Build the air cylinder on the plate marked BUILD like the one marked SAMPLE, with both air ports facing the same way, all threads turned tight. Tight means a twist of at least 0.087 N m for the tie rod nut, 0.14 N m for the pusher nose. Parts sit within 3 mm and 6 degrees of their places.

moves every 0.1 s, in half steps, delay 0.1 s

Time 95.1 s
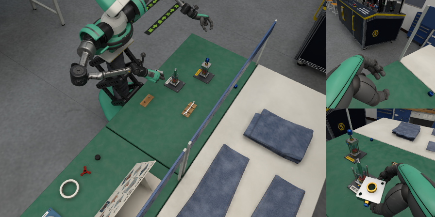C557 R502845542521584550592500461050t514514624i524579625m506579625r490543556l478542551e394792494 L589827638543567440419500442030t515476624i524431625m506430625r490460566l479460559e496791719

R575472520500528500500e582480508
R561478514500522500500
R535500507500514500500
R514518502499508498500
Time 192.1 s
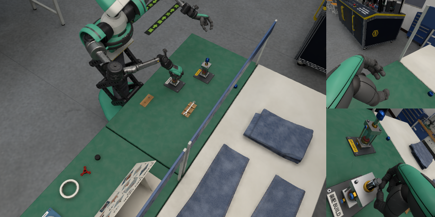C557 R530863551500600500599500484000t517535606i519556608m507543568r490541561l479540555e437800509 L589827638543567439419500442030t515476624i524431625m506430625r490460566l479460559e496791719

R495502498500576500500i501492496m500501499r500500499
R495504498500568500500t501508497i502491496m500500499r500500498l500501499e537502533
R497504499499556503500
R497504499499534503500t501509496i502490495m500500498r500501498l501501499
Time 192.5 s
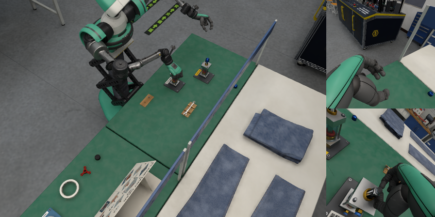C557 R530863551500600500580500440000t518535606i519555608m507544567r490541560l478540554e443801514 L589827638543567439419500442030t515476624i524431625m506430625r490460566l479460559e496791719

Rt501510495i501490494l501500499
hold
R497504499t501512494i501489493m500500498r500501499l500500499
Rt501509496i502491495m500500499
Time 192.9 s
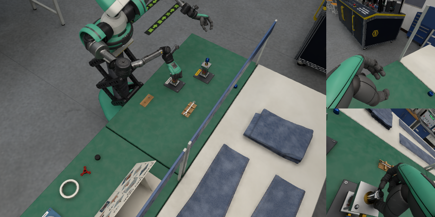C557 R530863551500600500570500429000t518535606i519555608m507544565r490542558l479541553e446801517 L589827638543567439419500442030t515476624i524431625m506430625r490460566l479460559e496791719

R497502499t500503499i500497499r500500499
R498498501501496502500t500499500i498501500m500500501r500499501l500500501
R501496502501472502500t500498500
R501492502500444500500t500497501i499502500
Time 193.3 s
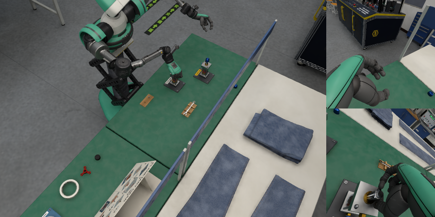C557 R529863551500600500571500429000t518535606i520555608m507544564r490542557l478541552e445801516 L589827638543567439419500442030t515476624i524431625m506430625r490460566l479460559e496791719

R501490502500426500500t500496500i499503500e459490463
R501492502503416501500t500496500i499507500m500500503r500500502l500500501e457490464
R502496504503410501500t500499500m500499505r500499504l500500502e460496469
R504498503502408499500m500500506r500499505l501498503
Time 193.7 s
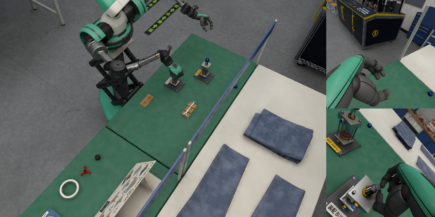C557 R530861552499600500598501481007t518530606i519560608m507544567r490542559l478541554e436799508 L589827638543567439419500442030t515476624i524431625m506430625r490460566l479460559e496791719

R504498500502412499500m500500505r500499505l501498503e483496488
R504498498502418499500m500500504r500499503l501499503
R503498501502420499500r500500502l500499502
R501504502502418499500m500500502l500500502
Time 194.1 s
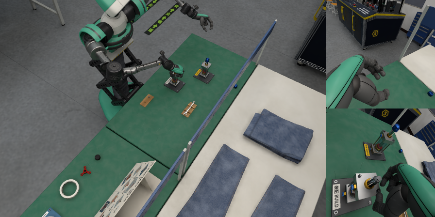C557 R530861552499600499590501544007t518531606i518563608m507544573r490540565l479539557e434801507 L589827638543567439419500442030t515476624i524431625m506430625r490460566l479460559e496791719

R501506502502418499500i499500500r500500501l500500502
R503508501502424499500
R501508502502440499500
R498504501499468498500e520504517
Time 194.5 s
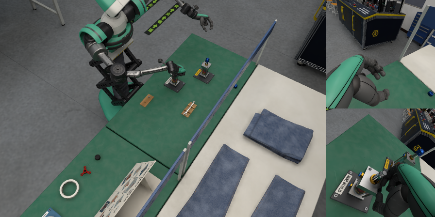C557 R531863552500600500552500585007t518531606i518563608m507544574r490540566l479539560e441809513 L589827638543567440419500442030t515476624i524431625m506430625r490460566l479460559e496791719

hold
hold
hold
Rt500504500i501495500
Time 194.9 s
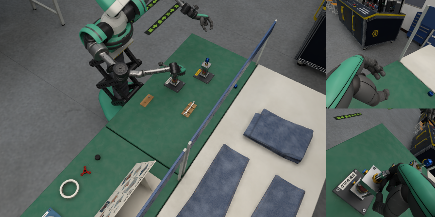C557 R531863552500600499544500590007t518531606i518563608m507544574r490540566l479539560e442808514 L589827638543567439419500442030t515476624i524431625m506430625r490460566l479460559e496791719

Rt500505500
Ri500497500
Rt500501500i500502500
Rt500500499i500498499m500500499
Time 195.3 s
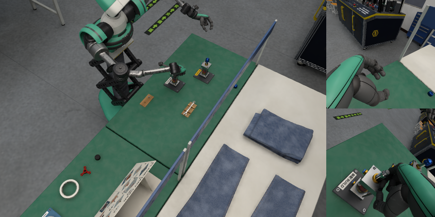C557 R531863552500600499545500590002t518535607i518560608m507544574r490540566l479539560e441808514 L589827638543567439419500442030t515476624i524431625m506430625r490460566l479460559e496791719

Rt500501498i501496498m500500498r500500498l500500498
Ri501495498m500500497r500500497
Rt501503499i501496499m500500497l500500497
R500500500r500501498
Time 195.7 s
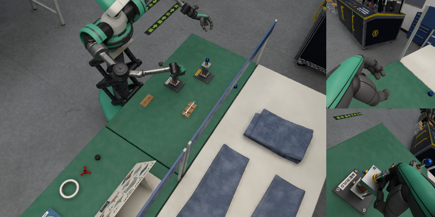C557 R531863552500600499545500590000t518535605i519557607m507544571r490540563l478539558e442808514 L589827638543567439419500442030t515476624i524431625m506430625r490460566l479460559e496791719

Ri500497499m500500498r500501498l501501498
R500500500501508502500t500504498i500496498m500500498
R499502498501530502500t500505498i500495498m500500497r499501498l500501498
R501502497500552500500t500506498i501494498r499501498
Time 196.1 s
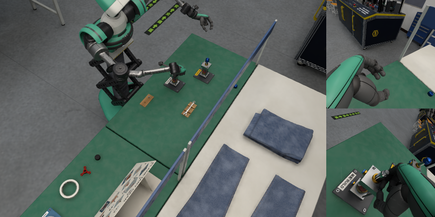C557 R531863552500600500553500585000t518535605i519556607m507544569r490541561l479540555e440808512 L589827638543567439419500442030t515476624i524431625m506430625r490460566l479460559e496791719

R501502497500564500500i501494497m500500498l500500498e467474470
R499502498500570500500t500507497i501493497r500500498
R498504496500574500500t501508496i502492496m500500499
R497504499500576500500t501509496m500500499e485474488
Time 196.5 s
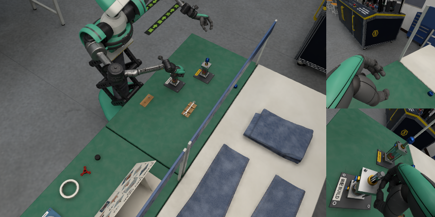C557 R531863552499600500584501554000t518535606i519556608m507544567r490542559l478540554e435803508 L589827638543567439419500442030t515476624i524431625m506430625r490460566l479460559e496791719

R497504499500578500500i502491495l500501499e496492497
R496504500498580501500
R496504500498582501500t501510495i501490494m500501498r500501499
R496504500497582499500
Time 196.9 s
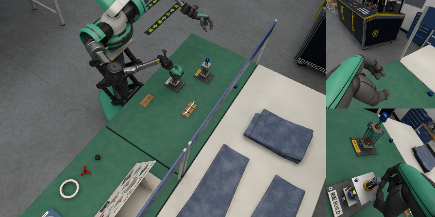C557 R530863551499600500600501498000t518536606i520556608m507544566r490542559l478541553e434800507 L589826638543567439419500442030t515476624i524431625m506430625r490460566l479460559e496791719

R496504500497578499500t501511494i501488493r500501498l500500499
R497504499498574501500e539504532
R497504499500566500500
R497504499498556501500t500512494m500500499
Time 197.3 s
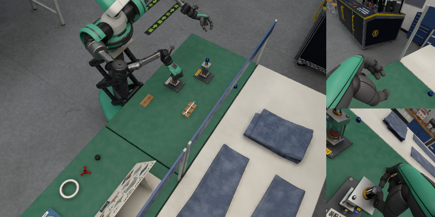C557 R530863551500600500583500444000t519536606i520556608m507545564r490543557l478541552e441800512 L589827638543567439419500442030t515476624i524431625m506430625r490460566l479460559e496791719

R499504498499534503500
R499504498
hold
hold
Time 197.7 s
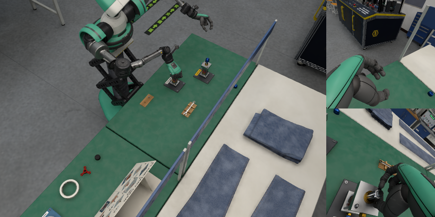C557 R529863551500600501570500429000t519536606i520556608m507545563r490543557l478541552e445801516 L589827638543567439419500442030t515476624i524431625m506430625r490460566l479460559e496791719

R499502498t500506497i500494496
R499498498498496501500t500501500i500499500
R502494499500472500500t500499500i500501500e486490485
R502492499501446502500t500498500i500502500
R501492502501428502500t500497500i500503500
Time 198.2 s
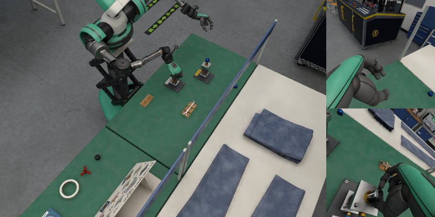C557 R530863551500600500576500435000t518535606i520556608m507545563r490543557l478541552e444801515 L589827638543567439419500442030t515476624i524431625m506430625r490460566l479460559e496791719

R501494502500416500500t500496500i500506500m500500502r500499501l500499501e458494465
R504496503502410499500t500498500i499505500m500499505r500498504l501498503
R504496503502408499500t499499500i498503500m500500506r500499504l501498506e471496479
R503498501502410499500i498501500m499500506e482494487
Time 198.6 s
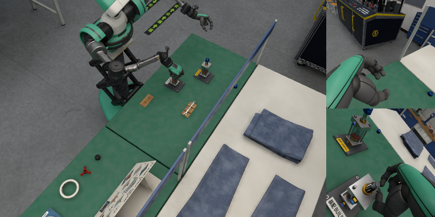C557 R530861552499600500599501489006t518532606i520562608m507545565r490542558l478540553e436799508 L589826638543567439419500442030t515476624i524431625m506430625r490460566l479460559e496791719

R504498498502416499500m499500505r500499505
R504500500502420499500m500499504r500499505l500500502
R503502501502418499500m500500502r500499503
R501504502502418499500m500500502r500500502l500500502
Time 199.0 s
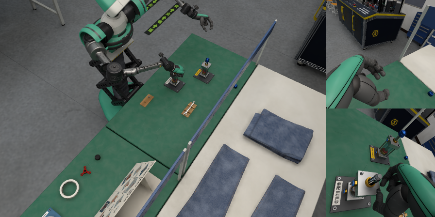C557 R531861552499600499586501550006t518532606i518563608m506544572r490540564l478539558e434801507 L589827638543567439419500442030t515476624i524431625m506430625r490460566l479460559e496791719

R501508502500424500500
R499508503500440500500
R498504501502468499500
hold
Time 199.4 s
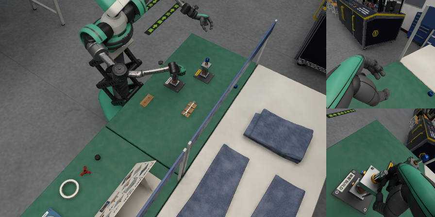C557 R531863552500600500546500589006t518532606i518563608m506544574r490540566l478539560e442809514 L589827638543567440419500442030t515476624i524431625m506430625r490460566l479460559e496791719

R499500498
hold
Rt500504501i500495500
hold
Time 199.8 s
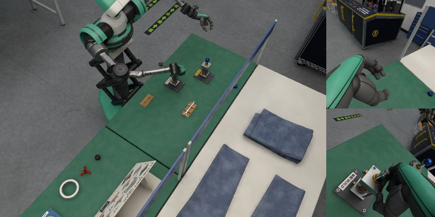C557 R531863552500600501544500590006t518532606i518563608m506544574r490540566l478539560e442809514 L589827638543567439419500442030t515476624i524431625m506430625r490460566l479460559e496791719

Rt500504500i500495500
Rt500499500i501495500
Rt500497500i501495500
Rt500499499i500498499
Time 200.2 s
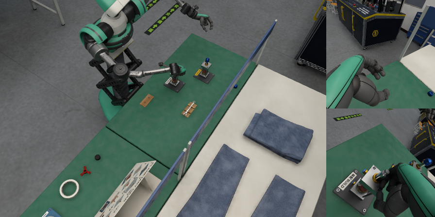C557 R531863552500600501545500590001t518535607i518558608m506544574r490540566l478539560e442809514 L589827638543567439419500442030t515476624i524431625m506430625r490460566l479460559e496791719

Rt500503498i500497497m500500499r500500499l501500499
Rm500500497r500500497l501501498
Rt501504498i501496498l501500497
Ri501495498m500500497r500500497
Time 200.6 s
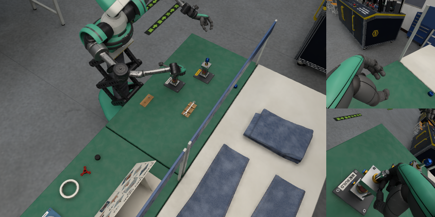C557 R531863552500600500545500590000t517535606i519557608m506544572r490540564l479539558e442809514 L589827638543567439419500442030t515476624i524431625m506430625r490460566l479460559e496791719

R500500500498510501500t500504498i501494497m500500497r500501498l500500498e495490494
R500500500498530501500t500505498i501493497m500500497r500501498l500501498
R501502497499550498500t500506498r500501498
R499502498499564498500t501507497i502492496m500500498r500501498l500501498
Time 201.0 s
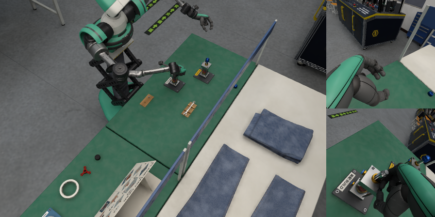C557 R531863552499600500558501582000t517535606i519556608m506544569r490541561l479540556e438807511 L589827638543567439419500442030t515476624i524431625m506430625r490460566l479460559e496791719

R498502496500572500500e474462475
R499504498500576500500
R497504499500578500500t502509496i501491495m500500498r499500498l500500499e488474490
R496504500500582500500
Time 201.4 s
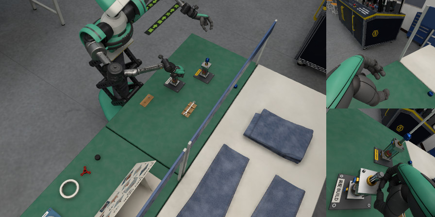C557 R531863552500600499588501547000t517535606i520556608m506544567r490542560l479541554e434801507 L589826638543567439419500442030t515476624i524431625m506430625r490460566l479460559e496791719

R496504500500584500500t502510495i501490494r500501498l500501499
R496504500498584501500
R496504500498582501500t503511495i501488493m500501498r500501499l501501499
R496504500498578501500
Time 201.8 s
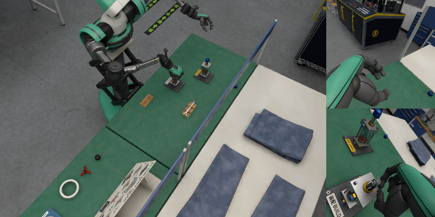C557 R530863551500600500598500479000t516535606i521556608m506544565r490542558l478541553e438799509 L589827638543567439419500442030t515476624i524431625m506430625r490460566l479460559e496791719

R497504499498572501500t504512494i501487492r500500498l500500498
R497504499498564501500
R497504499498552501500i502489493m500500499r500501499
R498504501498528501500
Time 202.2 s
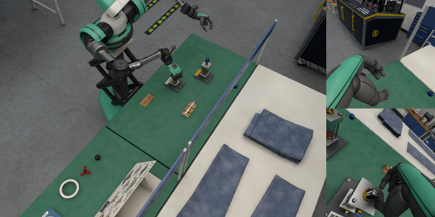C557 R529863551500600500575500434000t517535606i519555607m506545564r490542556l478542551e444801516 L589826638543567439419500442030t515476624i524431625m506430625r490460566l479460559e496791719

hold
R502504504501502502500
R502504504
hold
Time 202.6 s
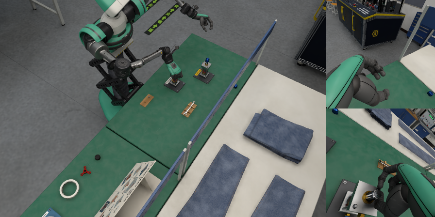C557 R529863551500600501569500428000t517535606i523554608m506545563r490543556l478542551e445802516 L589826637543567439419500442030t515476624i524431625m506430625r490460566l479460559e496791719

Rt502508496i497493495
R502502504t500502499i499498499
R502498504499490503500t500499500i500501500
R502494504499466503500t501498500i503501500e486488485
